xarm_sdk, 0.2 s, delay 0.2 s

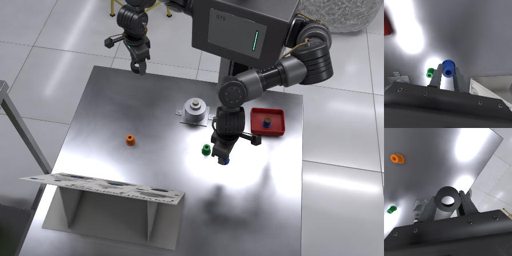R 413 -255 168, 0 0 -100, -59 -81 0, 53. L 594 140 111, 1 1 -100, 100 -5 1, 25. Camera 1204 272 1218, -51 -20 -84, -41 91 2
right.set_servo_cartesian([412.9, -254.9, 168.1, 179.8, 0.1, -36.0])
right.set_gripper_position(411)
left.set_servo_cartesian([594.2, 140.4, 110.9, 179.6, -0.4, 87.4])
left.set_gripper_position(194)

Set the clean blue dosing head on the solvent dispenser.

right.set_servo_cartesian([412.6, -254.9, 168.0, 179.8, 0.0, -36.0])
right.set_gripper_position(321)
left.set_servo_cartesian([520.9, 68.2, 126.8, 179.9, -0.2, 87.5])
left.set_gripper_position(113)
